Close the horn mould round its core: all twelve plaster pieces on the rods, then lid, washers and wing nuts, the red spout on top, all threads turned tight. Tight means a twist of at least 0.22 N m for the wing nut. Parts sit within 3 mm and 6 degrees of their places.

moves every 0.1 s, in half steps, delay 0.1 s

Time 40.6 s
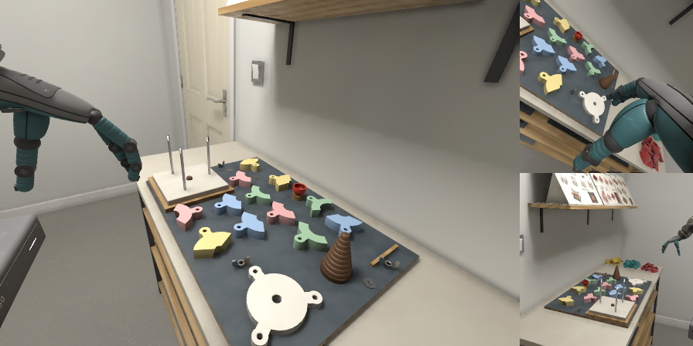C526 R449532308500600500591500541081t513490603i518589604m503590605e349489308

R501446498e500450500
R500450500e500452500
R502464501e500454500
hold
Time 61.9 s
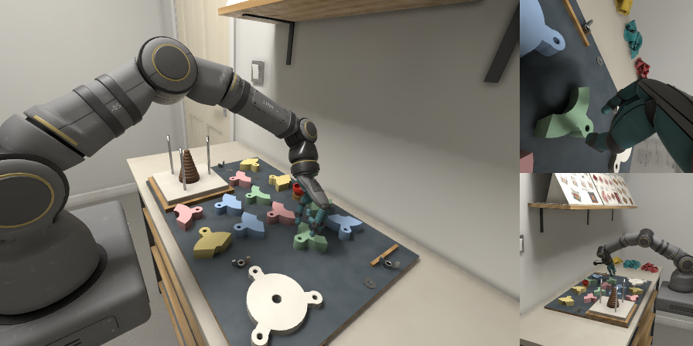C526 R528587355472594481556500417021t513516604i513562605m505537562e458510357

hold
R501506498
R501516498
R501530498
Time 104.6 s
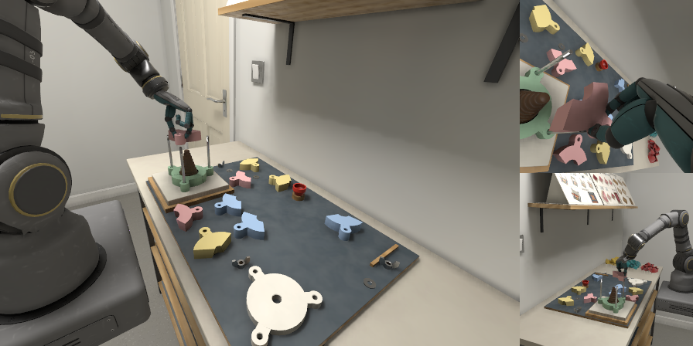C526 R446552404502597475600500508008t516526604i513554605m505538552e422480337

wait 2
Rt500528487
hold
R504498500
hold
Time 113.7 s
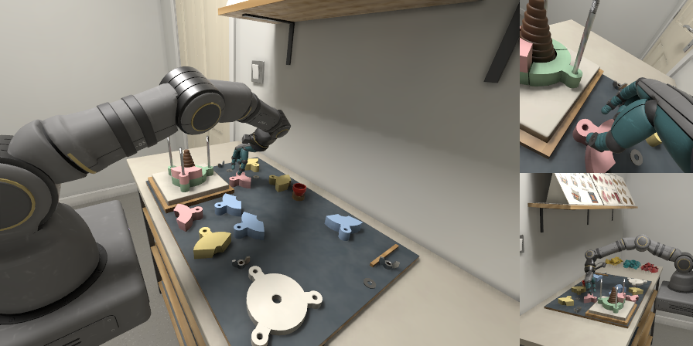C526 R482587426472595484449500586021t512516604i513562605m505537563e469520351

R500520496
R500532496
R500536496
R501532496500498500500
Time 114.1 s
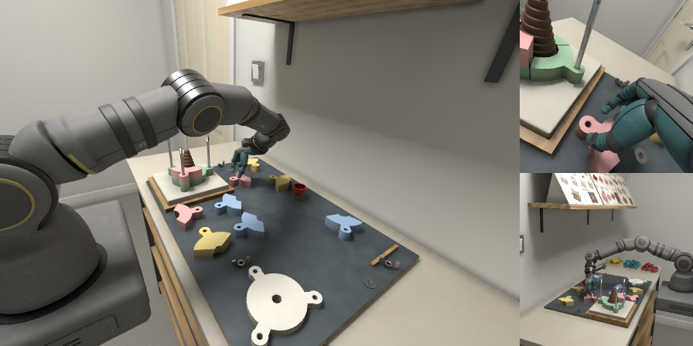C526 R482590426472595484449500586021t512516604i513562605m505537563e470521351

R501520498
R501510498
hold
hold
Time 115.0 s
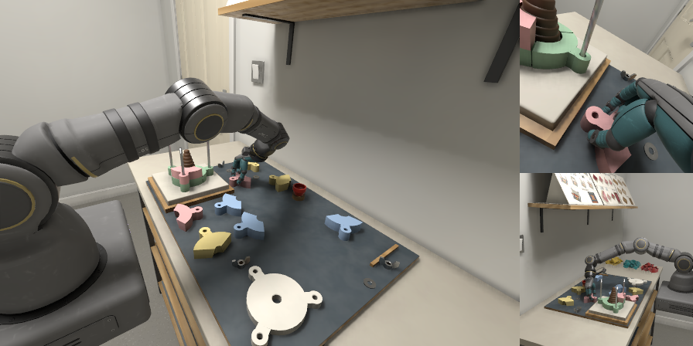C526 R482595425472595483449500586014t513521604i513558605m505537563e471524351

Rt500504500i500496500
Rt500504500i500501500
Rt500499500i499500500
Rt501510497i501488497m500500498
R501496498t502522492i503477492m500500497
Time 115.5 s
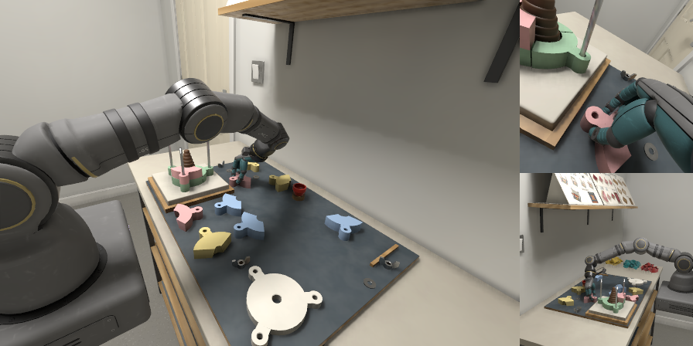C526 R482595425472595483449500586011t513524605i513557605m505537563e471524352

R501488498t504530487i506470486
R501474498500504500500m500500497
R498448499500512500500t504530486
R494420498501524498500m500500497
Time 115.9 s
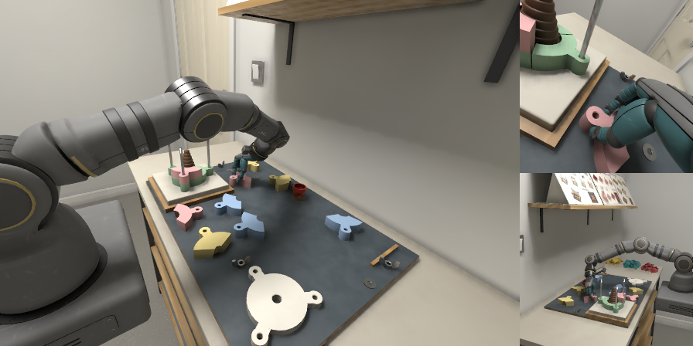C526 R482594425472595483449500586007t513525604i513554605m505537560e470523351

R490390498501540498500i506471486
R484374496501554498500
R482368497501564498500m500500497
R480370497501570498500
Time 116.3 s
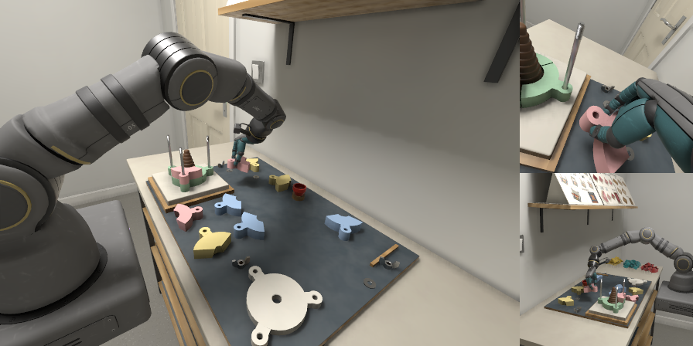C526 R480576426470595490470500595007t513526604i513554605m506537557e466505344

R481376499501574498500
R483384500501574498500m500501498
R485398507499574497500
R487410512498574499500
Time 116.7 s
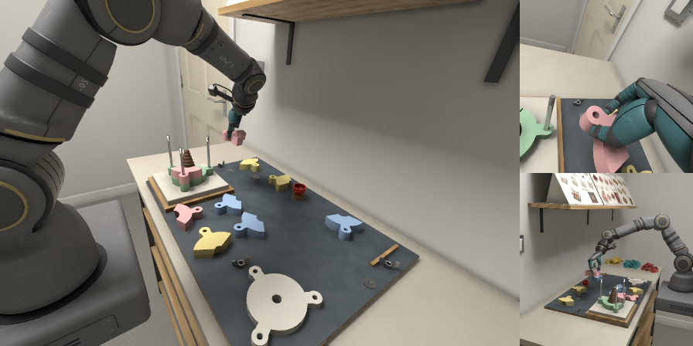C526 R477556426470595503510500599007t513526604i513554605m506537554e450486334

R489426517498574499500
R488440519499574497500
R485456518497574497500
R481468516497576497500
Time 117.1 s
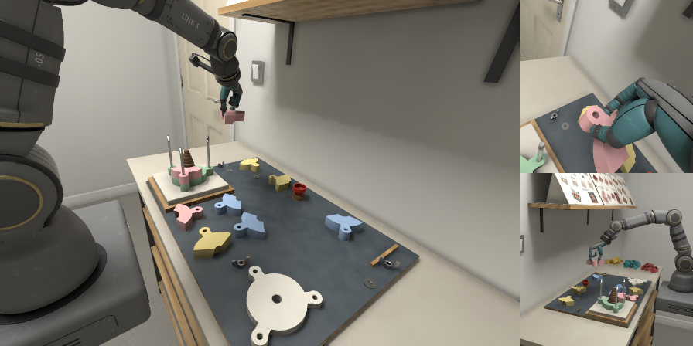C526 R475539429476596516560501580007t513526604i513554605m506538553e435480331

R477480509497576497500
R474490501499576497500
R472496489497576497500
R470498482497576497500
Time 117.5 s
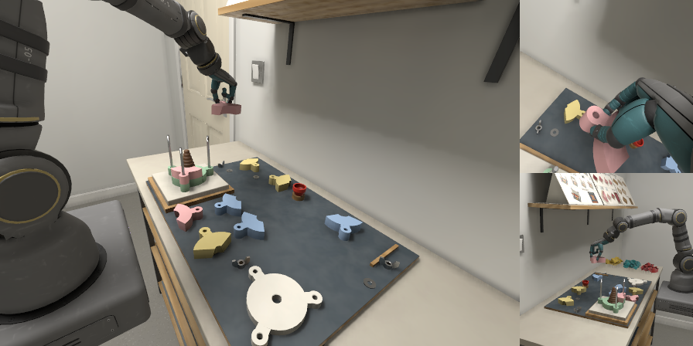C526 R470534431487596524590501544007t513526604i513554605m506538553e428479333

R470502478497576497500
R470506478496576499500t503529487
R473512481496576500500
R475522486494576500500
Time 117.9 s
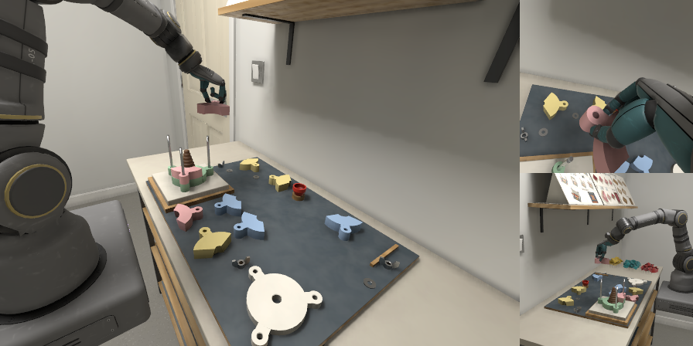C526 R465534428500596527600500497007t513526604i513554605m506538553e425480337

R478532491494576500500
R478540496496576500500
R479548499495574502500
R481552499497568503500
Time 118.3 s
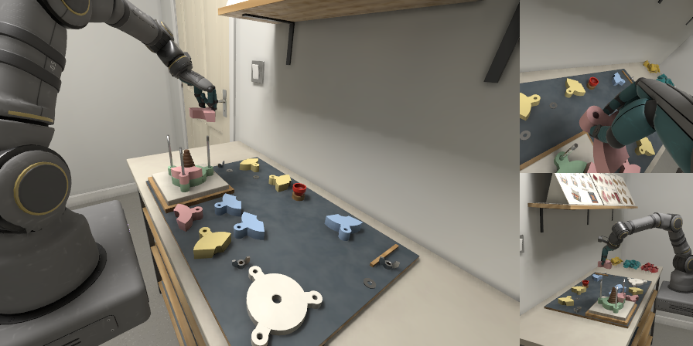C526 R461539426512597522587500450007t513526604i513554605m506538553e423486349

R484552498497556501500
R487544499497544501500
R494532500497526501500
R498520499499514502500
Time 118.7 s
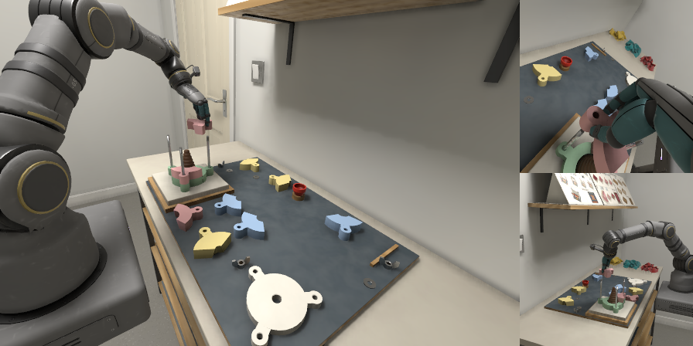C526 R457549426518597514562500421007t513526604i513554605m506538553e423496361

hold
hold
R501500498500500500500
hold
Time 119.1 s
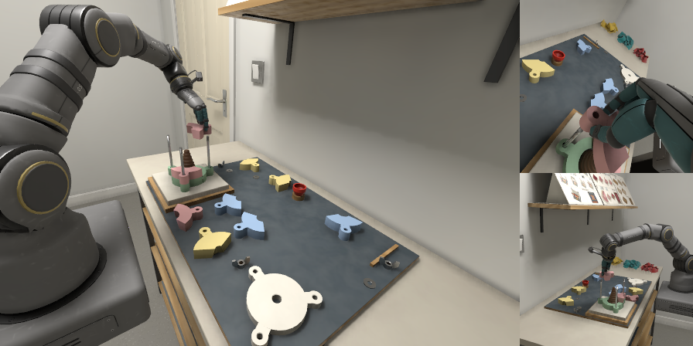C526 R457551426518597513557500418007t513526604i513554605m506538553e423498363

hold
R503498499
hold
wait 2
R500502500498500499500
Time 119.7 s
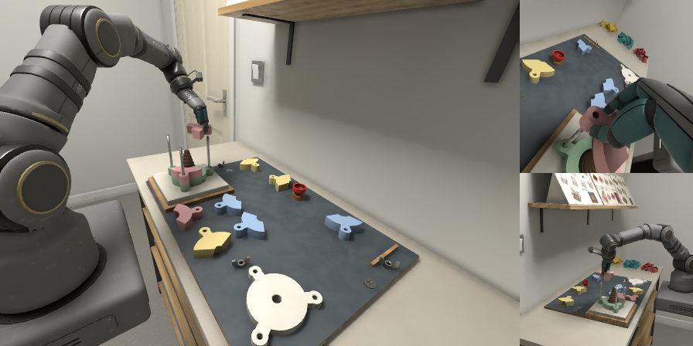C526 R457552426518597513557500418007t513526604i513554605m506538553e423498363

R500506500498498499500
R502514501498498499500
R503520499
R503532499
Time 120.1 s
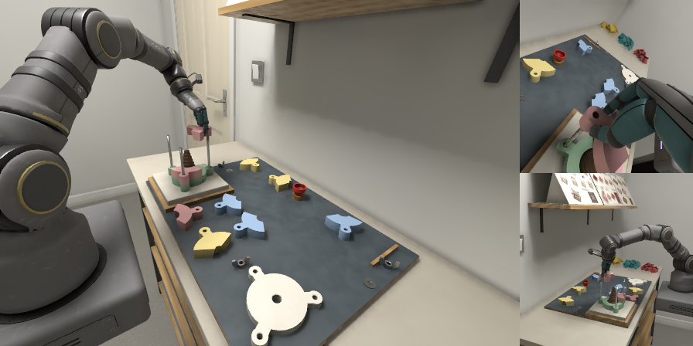C526 R457553427519598512557499418007t513526604i513554605m506538553e423499363

R501548498
R501564498
R503576499
R503578499
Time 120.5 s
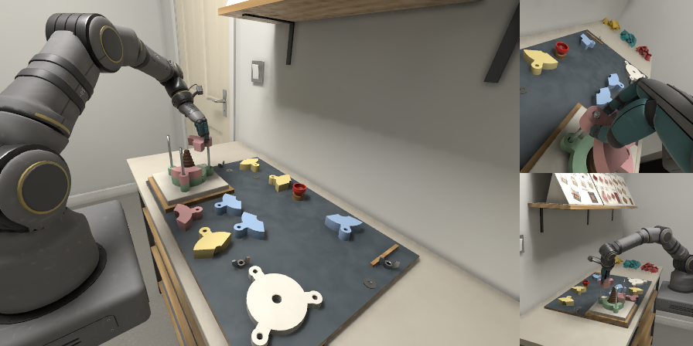C526 R457563427519598512557499418007t513526604i513554605m506538553e423500365

R503570499500500500500
R501558498
R501548498t502529487i506470485
R503538499
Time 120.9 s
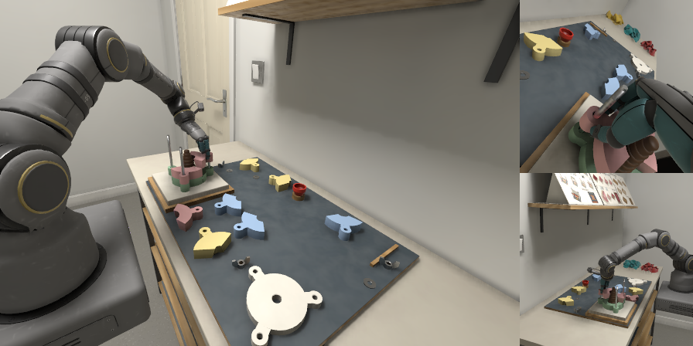C526 R457576427519597511557498418007t513526604i513554605m506538553e423505368

R503526499
R503514499
R501506498
hold
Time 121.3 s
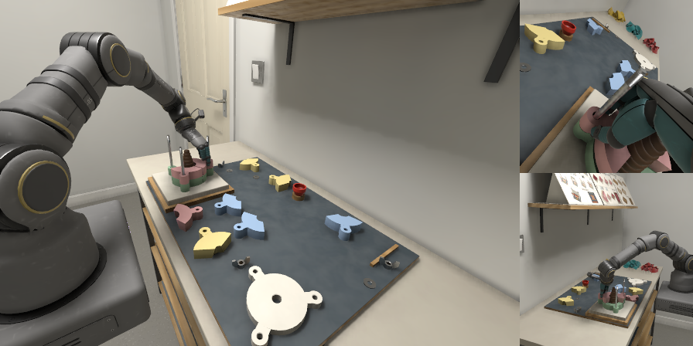C526 R457581427519597512557499418007t512526604i513554605m506538553e423507369

hold
R500496500500506500500
R500496500500510500500
R500498500500510500500
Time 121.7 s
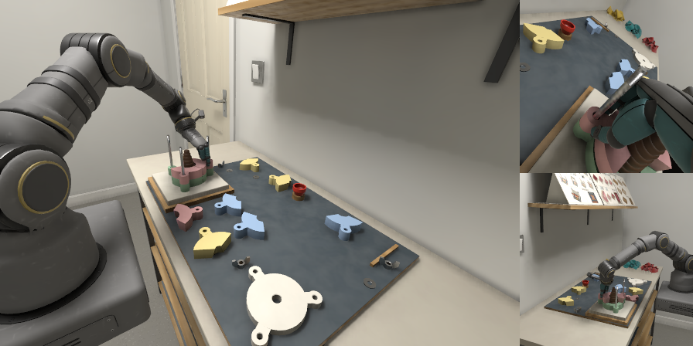C526 R457581427519597511556498417007t512526604i513554605m506538553e423507369

hold
R503500499
hold
hold
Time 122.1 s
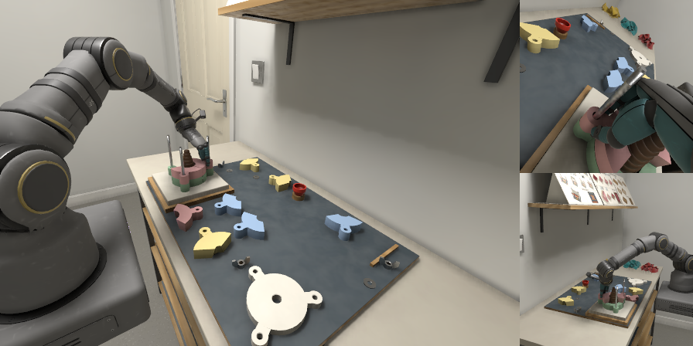C526 R457581427520597511553498415007t511526604i513554605m506538553e424508370

hold
hold
Rt505529487
R501500498
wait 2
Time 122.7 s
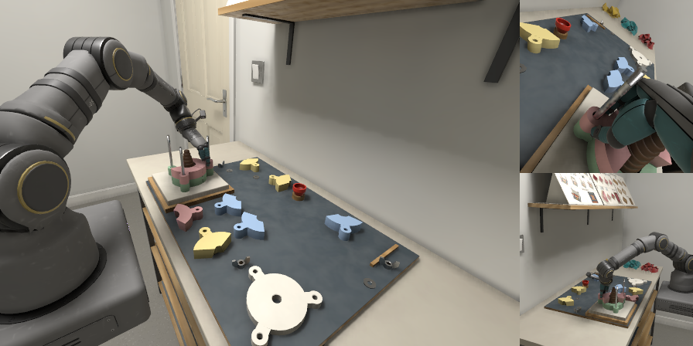C526 R457581427520597511553499415007t512526604i513554605m506538553e424508370

R503502499t502515495i503484494
Rt499500500i500499500
R503500499t500499500i500501500
R503498499t500499500i500501500
R501488498t500499500i500502500
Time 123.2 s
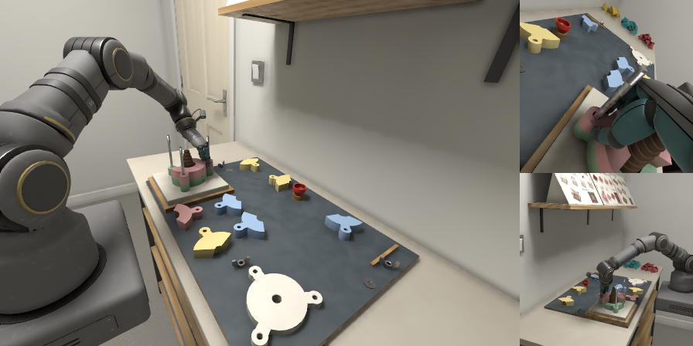C526 R457581427520597511553499415011t512524604i513556605m506538553e424508370

R501476498t500498500i500502500
R501456498t501492500i500507500m500499503
R503438499i500505500m500500505
R503420499t501495500m500500505
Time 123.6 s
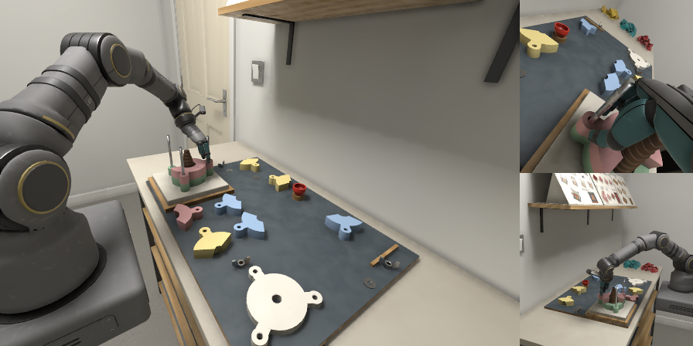C526 R457576427520597511553499415017t512519604i513561605m506537554e423507369

R503406499m500500505
R501400496m500499504
R502398494m500499504
R501402479
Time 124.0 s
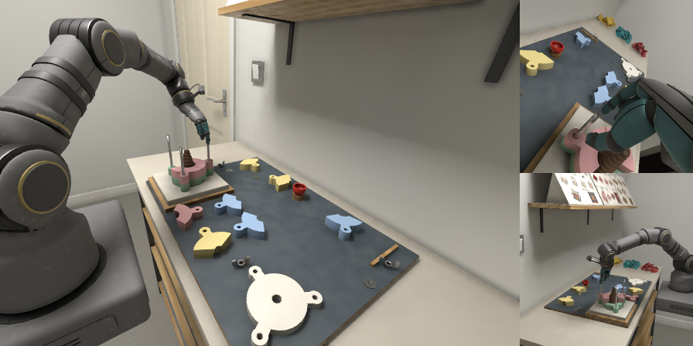C526 R457561427520597511553499415021t513516604i513562605m506537560e423502366

R502410460e505454459
R504426429500502500500
R505444403500504500500
R504476382499504502500
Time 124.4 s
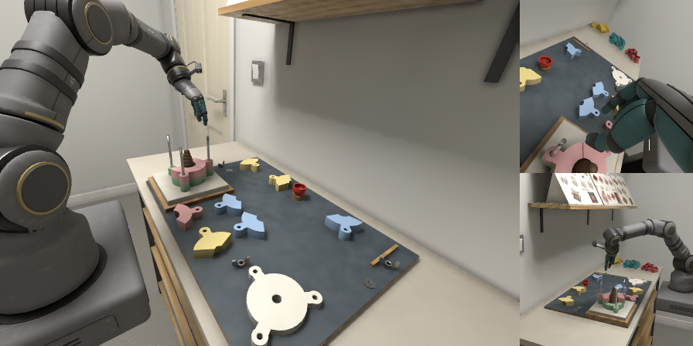C526 R457543418520597511552499415021t513516604i513562605m506536562e424493358

R505508375499506502500
R507548381
R506580395499506502500
R504608412497506501500
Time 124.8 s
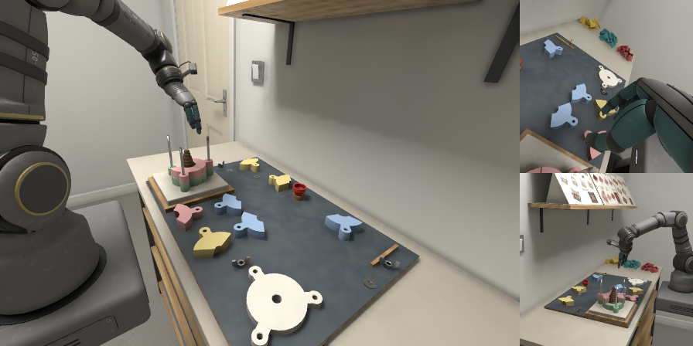C526 R458546396520597511550500414021t513516604i513562605m506536562e423481340

R502622426499506502500
R503628437499506502500
R504626446
R504612456499504502500
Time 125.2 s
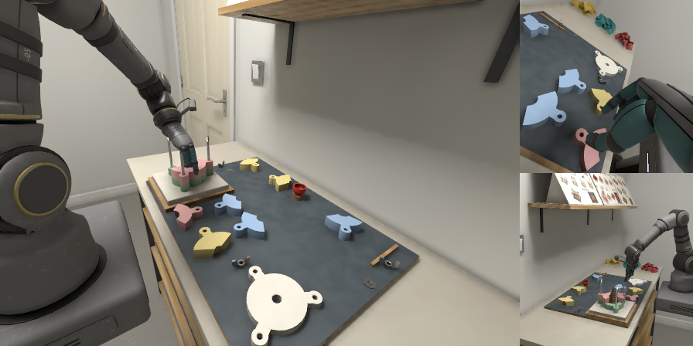C526 R458569383519598510547500412021t513516604i513562605m506536562e423480336

R501592468
R501562479501502503500
R502536490
R502516494
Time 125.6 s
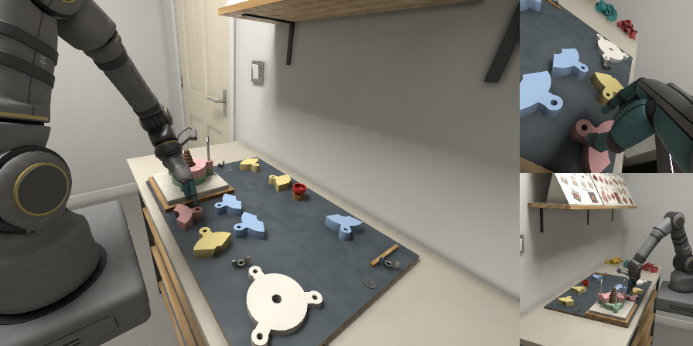C526 R458584378519598509546500411021t513516604i513562605m506536562e424482343

hold
hold
hold
R502506501
R502516501
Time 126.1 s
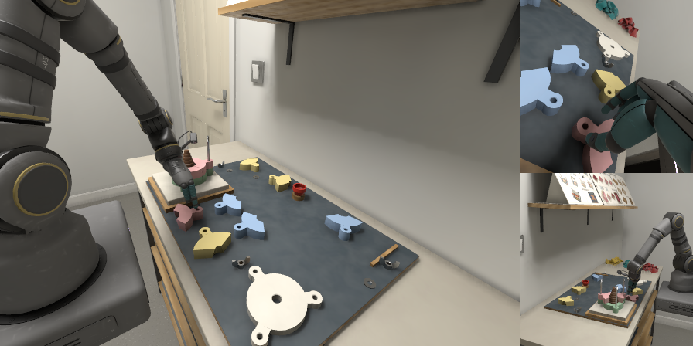C526 R458586377518598510546500411021t513516604i513562605m506536562e424483344

R500530500
R500536500
R501534498
R501526498
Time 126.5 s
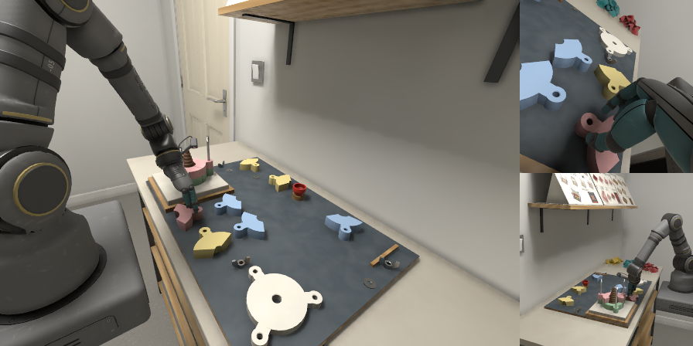C526 R458591377519598510546500411021t513516604i513562605m506536562e424485347

R501514498
hold
hold
hold
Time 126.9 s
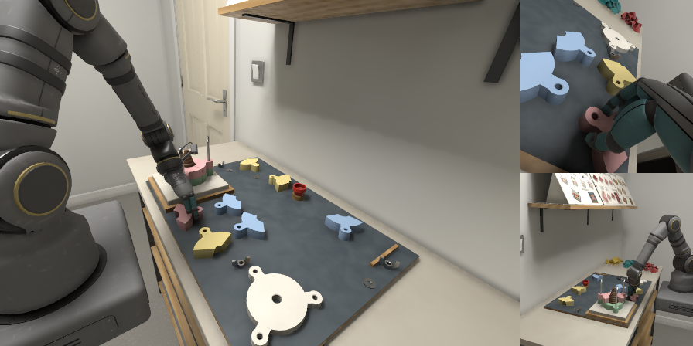C526 R458595377518598510546500411021t513516604i513562605m506536562e425486349

R502502501t500505500i500495500
R502504501
Ri500495500
Rt500504500i500495500
Ri500495500
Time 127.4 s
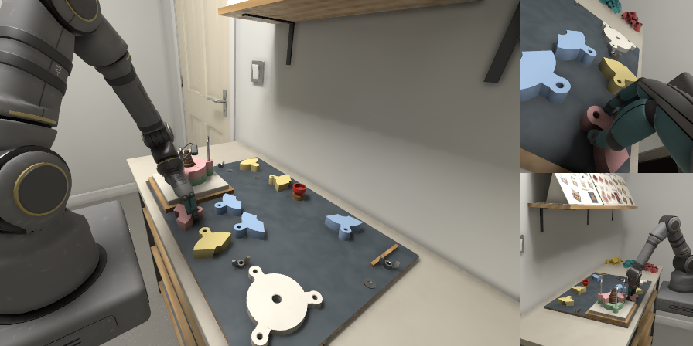C526 R458595377518598510546500411014t513521604i513557606m506536562e425487350

Rt500504500i500498500
Rt500504500i500500499
Rt500500499i500497499
Rt501511497i502485496m500500499
R503498499t502522492i504474490m500500497
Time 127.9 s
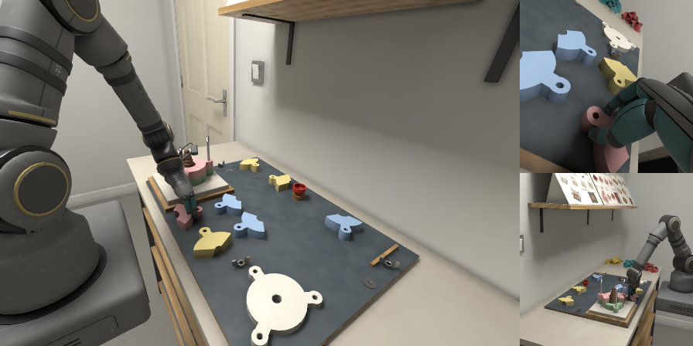C526 R458595377518598510546500411010t513523604i513556605m506536562e425487350

R503490499t504530487i506469485
R503476499i505471485m500500497
R500448500498498499500t504531486m500500497
R499420504498494499500
